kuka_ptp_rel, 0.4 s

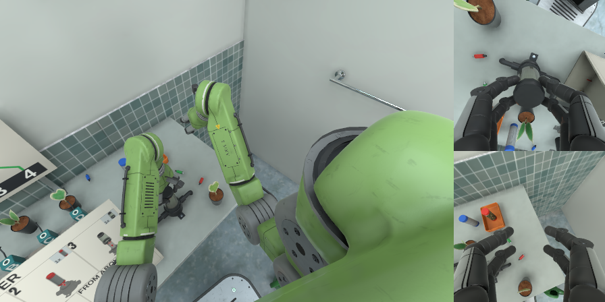R joints 8 -12 58 88 138 123 -133, 578 -270 288, 56 -8 -82, -14 -99 0, 50, tips 19 -33 147, 18 33 147, -18 33 147, -18 -33 147. L joints -33 13 33 67 120 147 94, 483 -62 138, 0 0 -100, -51 86 0, 29, tips 19 22 145, 18 -24 146, -18 -23 146, -18 22 145. Torso joints 779. Base. Camera 95 -45 818, 49 -35 -80, -58 -81 0

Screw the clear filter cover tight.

R: PTP_REL {A1 0.02, A2 -0.04, A3 0.02, A4 0.05, A5 0.01, A6 0.02, A7 -0.03}
R: GRIP(50.4)
L: PTP_REL {A1 -0.09, A2 -2.79, A3 7.20, A4 -6.38, A5 2.98, A6 -3.75, A7 -43.64}
L: GRIP(14.6)
